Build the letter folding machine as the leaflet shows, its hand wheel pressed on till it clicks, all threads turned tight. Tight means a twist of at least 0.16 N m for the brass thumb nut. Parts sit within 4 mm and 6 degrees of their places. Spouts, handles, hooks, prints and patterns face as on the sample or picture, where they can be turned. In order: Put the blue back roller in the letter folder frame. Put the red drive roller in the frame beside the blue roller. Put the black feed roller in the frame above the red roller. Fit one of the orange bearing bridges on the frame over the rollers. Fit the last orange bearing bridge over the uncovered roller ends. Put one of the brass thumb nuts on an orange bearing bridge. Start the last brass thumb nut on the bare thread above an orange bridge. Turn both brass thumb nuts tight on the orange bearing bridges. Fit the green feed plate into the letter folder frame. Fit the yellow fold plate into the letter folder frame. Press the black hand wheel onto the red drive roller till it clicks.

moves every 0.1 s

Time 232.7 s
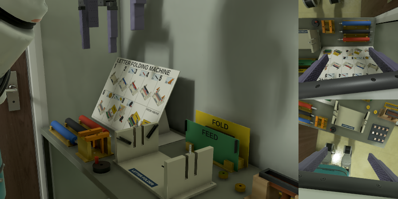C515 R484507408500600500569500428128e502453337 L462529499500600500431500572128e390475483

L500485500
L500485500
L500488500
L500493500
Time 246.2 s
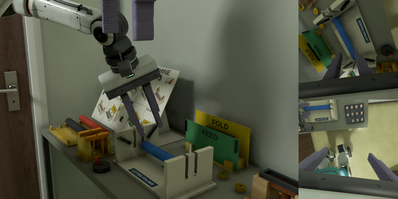C515 R493507364500600500539500408128e502469295 L501570440531592522409536478039e412491452

L489489517504517507500
L489490517504517506500
L489492517504518506500
L488493517504518506500
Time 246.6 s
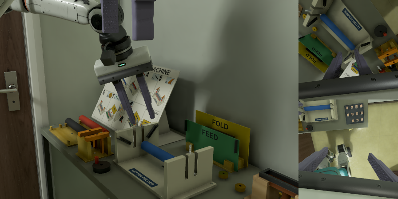C515 R493507364500600500539500408128e502469295 L496565448528594519404528505039e407489458

L488494516504518506500
L488495516503518505500
L488496517503518505500e489499510
L489497517503518506500e490497507
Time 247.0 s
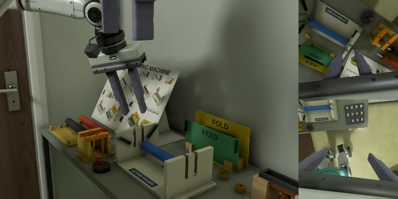C515 R493507364500600500539500408128e502469295 L491563455526595516408519533039e402489463

L489497516503518506500
L488498517503518505500
L488499517503518505500
L488499517503518505500
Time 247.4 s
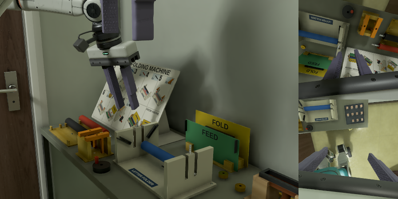C515 R493507364500600500539500408128e502469295 L486562463522596514419510558039e397490466

L489499516503519505500
L489499516503519505500
L488499517503518505500
L488500517502518505500
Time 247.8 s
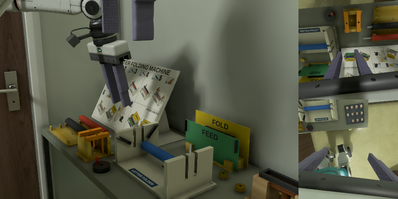C515 R493507364500600500539500408128e502469295 L480562470519597512438502579039e393491469

L488500517502519504500e493500505
L489500516502519504500
L489499517502518504500
L488501516502518504500
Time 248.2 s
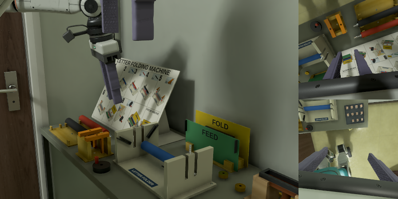C515 R493507364500600500539500408128e502469295 L475562477516598510463497593039e390492471

L488501517502519504500
L488501517501519504500
L488501516501519504500
L489502516501519504500
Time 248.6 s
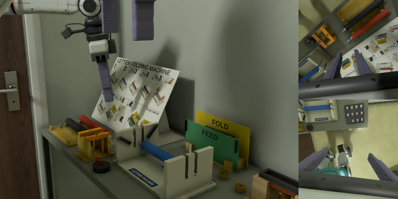C515 R493507364500600500539500408128e502469295 L471562484513599507488494599039e387494474

L489502517501519504500
L488502517501519504500e496501502
L488502517501519503500e496499502
L488502517501519503500e496501502
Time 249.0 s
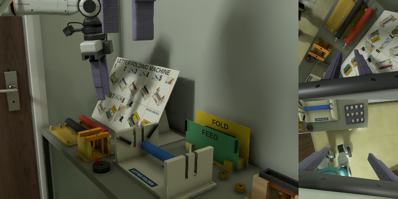C515 R493507364500600500539500408128e502469295 L465563492509599505521493598039e385495475

L488503516501519503500e497505503
L489504516501519503500e498507503
L488505517500519503500e500505502
L488505517500519503500
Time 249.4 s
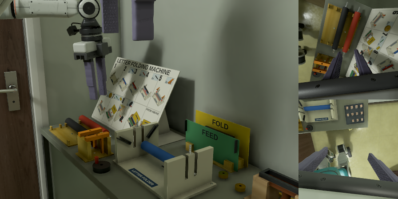C515 R493507364500600500539500408128e502469295 L460565499506600503548495587039e384497476

L488505517500519503500
L489505517500519503500
L489506517500518503500
L489505515500517502500
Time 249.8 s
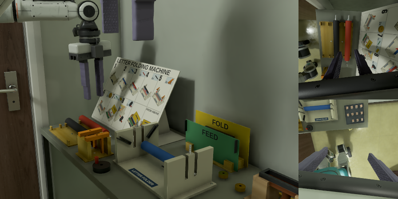C515 R493507364500600500539500408128e502469295 L455567506502600501569497573039e384500476

L490505514499516502500
L493504510499512502500
L497502506500507501500
L498500503501503500500
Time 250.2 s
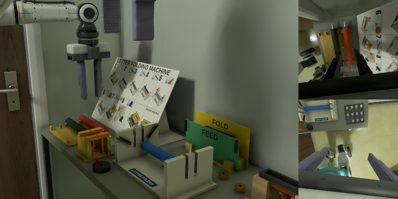C515 R493507364500600500539500408128e502469295 L452569510500600500581500559039e385502476

hold
hold
hold
L500505500
L500511500
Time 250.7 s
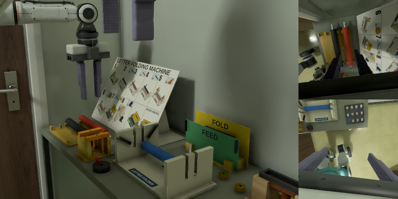C515 R493507364500600500539500408128e502469295 L452570510500600501581499559039e384502476

L500521500
L500530500
L500534500499500501500e505515499
L500534500e506513498
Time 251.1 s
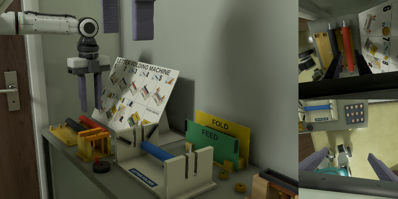C515 R493507364500600500539500408128e502469295 L452581511500600500581500559039e385508477

L501531500
L500526500
L500518500
L500511500
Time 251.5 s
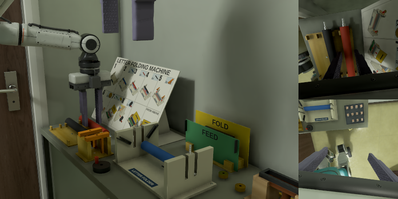C515 R493507364500600500539500408128e502469295 L452593511499600500581501559039e387513476

L500505500
hold
hold
L500500500500500500476
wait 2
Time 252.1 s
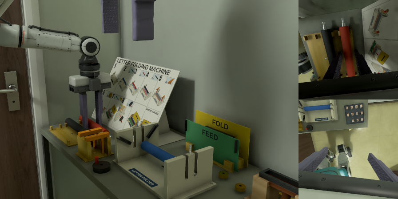C515 R493507364500600500539500408128e502469295 L452594511500600500581501559039e387514476

hold
hold
hold
L500496500
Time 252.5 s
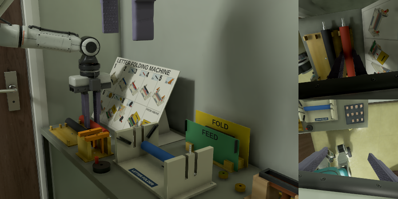C515 R493507364500600500539500408128e502469295 L452594511499600500581501559025e387514476

L500490500
L501478499
L502464498501500499500
L506456492502500497500
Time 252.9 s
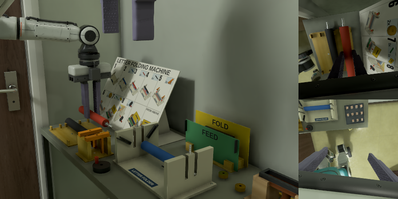C515 R493507364500600500539500408128e502469295 L452585510500600500581500559025e385510477

L512454483503500495500e487472503
L518457474505500493500
L522462468506500491500
L525468464506500490500
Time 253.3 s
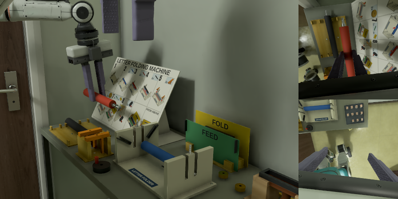C515 R493507364500600500539500408128e502469295 L461565498512599510580484558025e379499478

L527474462507500489500e496483498
L529481459508500489500e500484496
L530486457508500488500e505487495
L531490456508501488500
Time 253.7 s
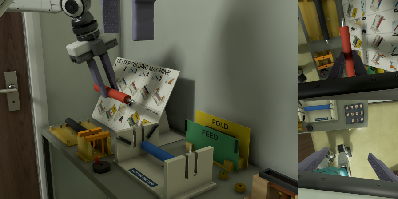C515 R493507364500600500539500408128e502469295 L474558480529593522575463555025e379492476

L530494456508501488500
L530496455508500487500
L530498455508500487500
L530500456509500488500e531497483
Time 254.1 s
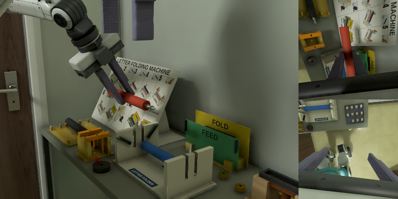C515 R493507364500600500539500408128e502469295 L487557460546582534567443548025e388490472

L530503456509500488500e534498479
L530504456508500487500e536502476
L529507456508500487500e538507473
L526512461507501489500
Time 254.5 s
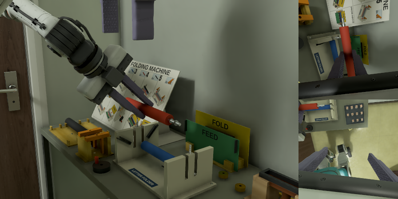C515 R493507364500600500539500408128e502469295 L499559443559569543556427540025e404491461

L521519469506501491500
L513521480504500494500
L505518491
L501511499
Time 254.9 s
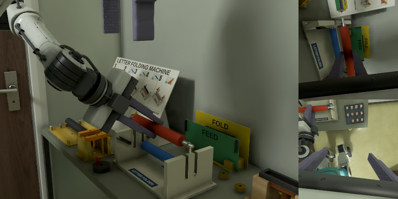C515 R493507364500600500539500408128e502469295 L505568434564561547549420535025e414498453

hold
L499500500
hold
hold
hold
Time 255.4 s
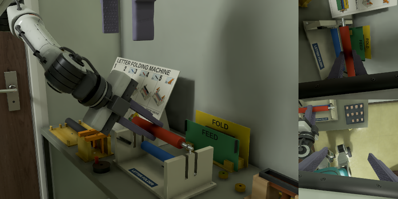C515 R493507364500600500539500408128e502469295 L505569434564561547549421535025e414499453

L500504501501500499500
L500509501
L500513500500500499500
L500515500
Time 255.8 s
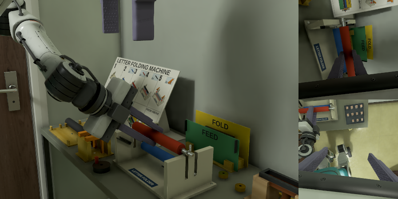C515 R493507364500600500539500408128e502469295 L505573434565560547549420535025e415502453

L500519500e503510498
L500523500e505511495
L500525500
L500523500
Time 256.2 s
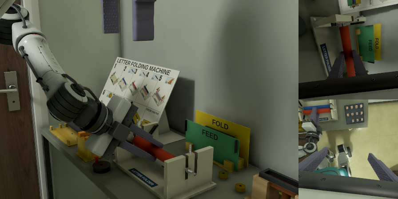C515 R493507364500600500539500408128e502470295 L505584434565560547548420535025e417507452

L499516500
L499510500
L500504500
hold
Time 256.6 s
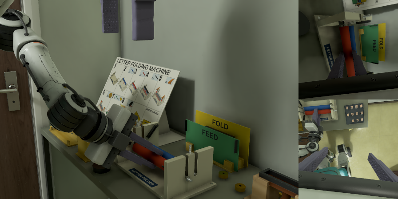C515 R493507364500600500539500408128e502469295 L505587434565560547548420535025e417511451

hold
L500501500500500500510
hold
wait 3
L500500500
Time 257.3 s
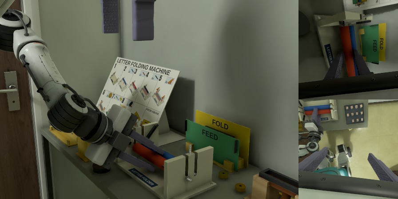C515 R493507364500600500539500408128e502469295 L505588434565560547548420535035e417511451

hold
hold
L496496497
L490490494500500500504
L481481492499500501500
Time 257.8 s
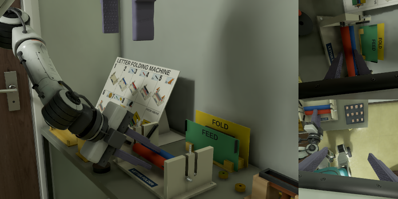C515 R493507364500600500539500408128e502469295 L503586433565560547548420535035e417509452

L475473495498500503500
L474468509496500507500e478468521
L475467525493499510500e468463526
L476469534491499512500e460468529
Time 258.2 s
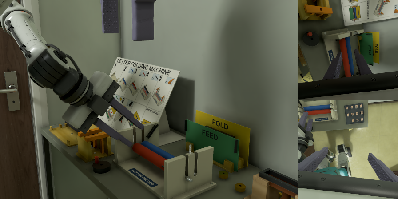C515 R493508364500600500539500408128e502469295 L491571438558570542557429541039e407497460

L475474538491500514500
L474480542490500515500
L472487544489500515500
L471493544489500515500
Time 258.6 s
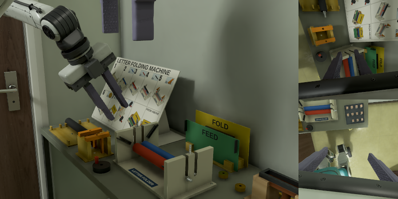C515 R493507364500600500539500408128e502469295 L479563457540587529570450551039e389490471

L471497544489500515500
L470500544489500516500
L470502545489500516500e486506507
L470503545489500515500e493505504
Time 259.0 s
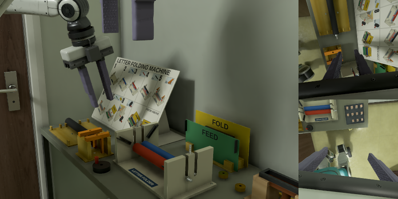C515 R493507364500600500539500408128e502469295 L467563474521597515578474557039e379492476

L470506545490500516500e501507501
L470508545490501516500
L471509544490501515500
L473510540491500513500
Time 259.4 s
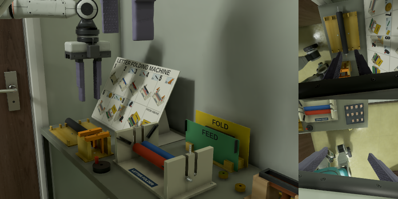C515 R493507364500600500539500408128e502469295 L454566493498600498581503558039e382497476

L477510535493500512500
L483508526495500509500
L489506517497500506500
L494503510499500504500
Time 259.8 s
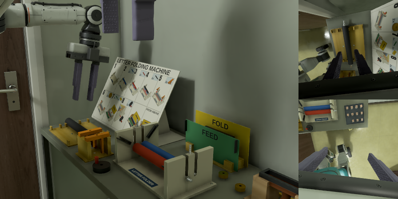C515 R493507364500600500539500408128e502469295 L446569505485598487580519557039e393503472

hold
hold
hold
L499504500
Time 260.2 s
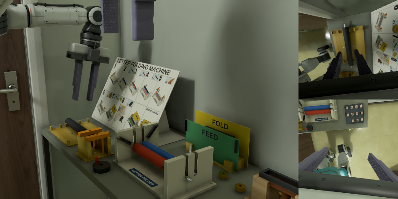C515 R493507364500600500539500408128e502469295 L445570506483598488579521557039e395504471

L498511499
L497521498
L496528497e489509506
Re502502501 L495533496501500500500e488509507
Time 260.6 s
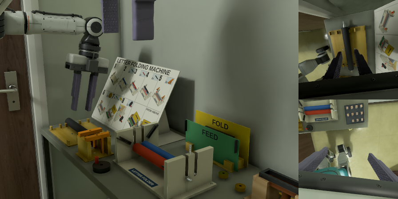C515 R493507364500600500539500408128e502469295 L444580505483598488579521557039e392507473

L494533496
L494530497
L496524498
L497518498
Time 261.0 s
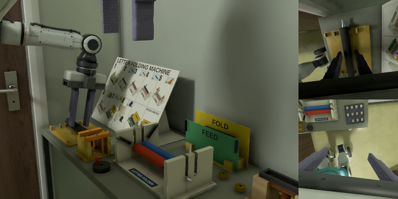C515 R493507364500600500539500408128e502470296 L442592503483598489579520557039e388512475

L499511498
L500505499
hold
hold
L500500500500500500476
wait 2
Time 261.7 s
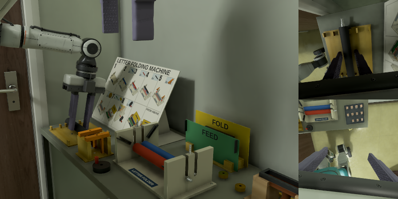C515 R493507364500600500539500408128e502470296 L441594503483598489579520557039e388514475

hold
hold
hold
L500499501
L500494501
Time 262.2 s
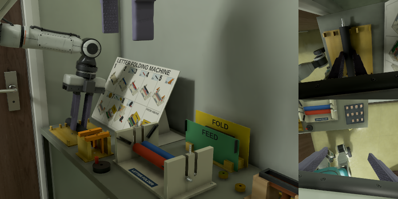C515 R493507364500600500539500408128e502470296 L441594503483598489579520557025e388514475

L500486500
L502472499
L503461496500500499500e496477501
L510457488501500498500
